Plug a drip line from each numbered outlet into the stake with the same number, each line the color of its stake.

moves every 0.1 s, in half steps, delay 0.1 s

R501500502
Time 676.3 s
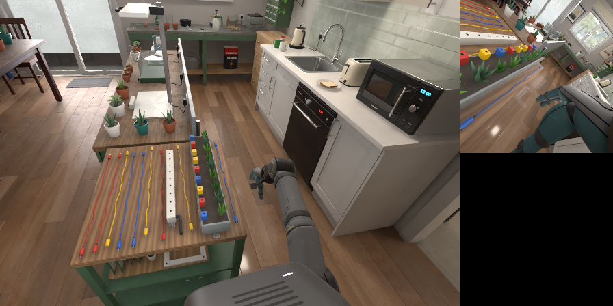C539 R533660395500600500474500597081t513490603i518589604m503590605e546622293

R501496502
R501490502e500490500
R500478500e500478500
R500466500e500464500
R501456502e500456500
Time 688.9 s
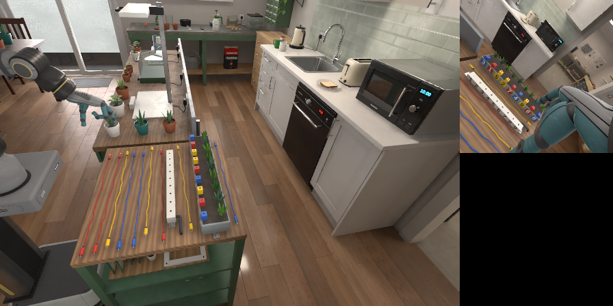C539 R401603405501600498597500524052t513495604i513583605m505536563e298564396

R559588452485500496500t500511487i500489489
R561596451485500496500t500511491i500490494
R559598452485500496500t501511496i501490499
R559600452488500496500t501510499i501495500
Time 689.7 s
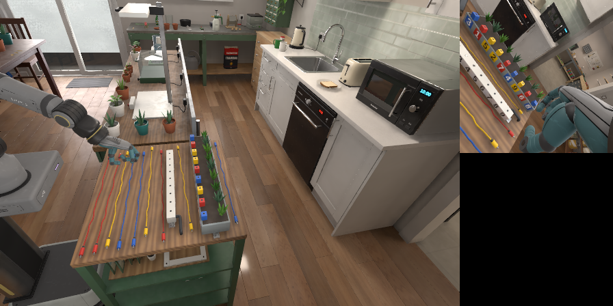C539 R421635388504598482597500524017t514518591i514559592m505536563e320567397

R556602455488500496500t500504500
R556602455488500496500t500501499i500498499
R554602456488500496500t500504498i501494498m500500498
R554602456488500496500t500500499i500499499m500500499
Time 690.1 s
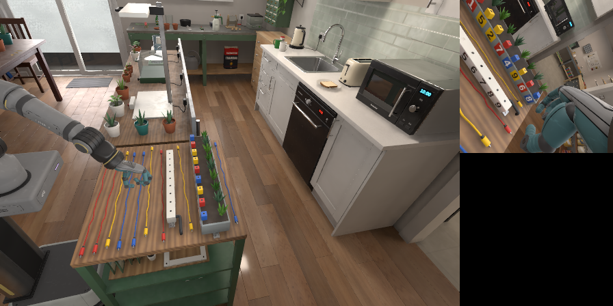C539 R431653380506597475597501524014t514520591i514557592m505536563e334574396

R554604458488498496500t501505499i501496499m500500499
R552604460487498495500t500500501i499503501m500500501
R551602461487500495500t500500501
R546596464488500496500
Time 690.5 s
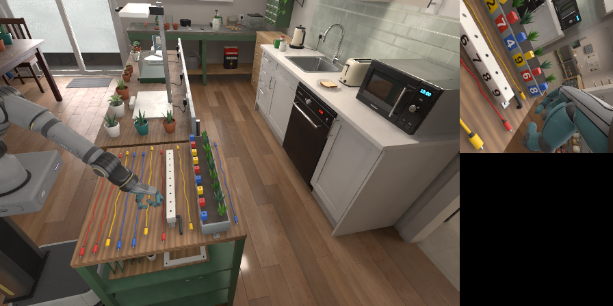C539 R441672372508594467597501524009t514523590i515554591m505536561e347585392

R537582472491500497500
R525566480493500497500
R515542487
hold
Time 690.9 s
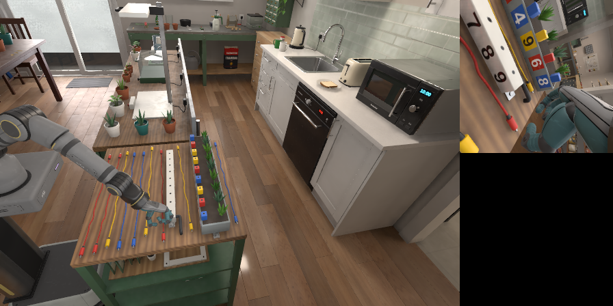C539 R447687367509592461597501524012t514522591i514557591m505536562e356598391

R503506498
hold
hold
hold
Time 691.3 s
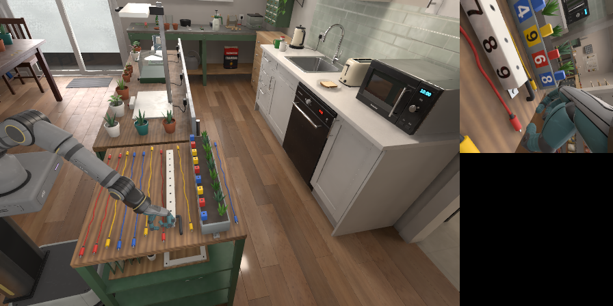C539 R448690366510592461597500524012t514522591i514557591m505536562e357600390

R499508498
R499518496
R498530494
R499538496
R501542497
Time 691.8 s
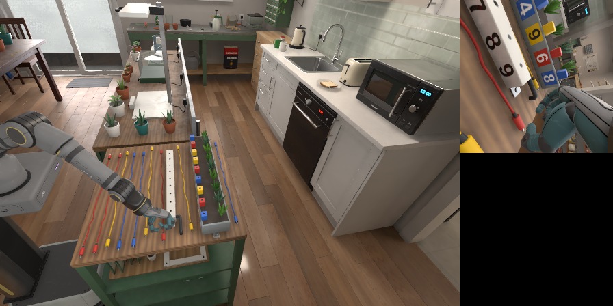C539 R448693365509592461597500524012t514522591i514557591m505536562e358602389

R501542497
R501536497
R499526498
R500514500
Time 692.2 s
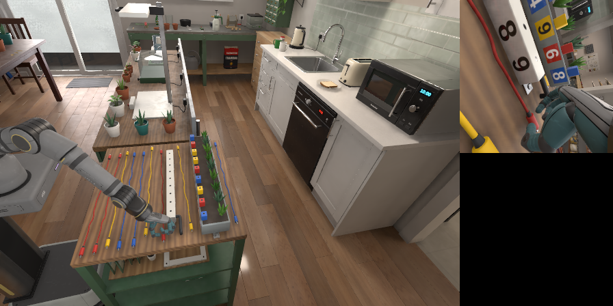C539 R448700365509592461597500524012t514522591i514557591m505536562e360607388

R500506500
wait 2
R500500500
R500496500
hold
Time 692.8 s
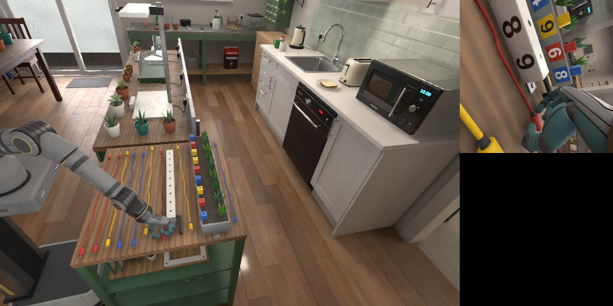C539 R448701364510592461597500524012t514522590i514557591m505536562e360608388

hold
hold
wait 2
Rt501505500i501495500
hold
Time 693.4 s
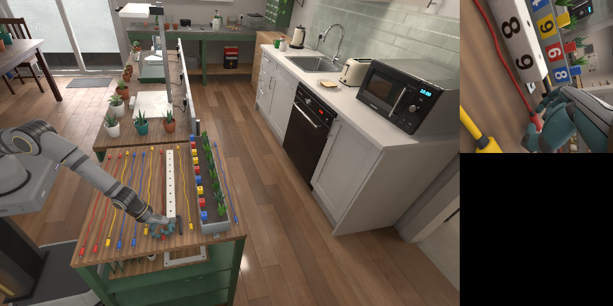C539 R448701364510592461597500524012t514522591i514557591m505536562e360607388

Ri501495500
Rt500502500i500495500
Ri500495500
Rt500501500i501495500
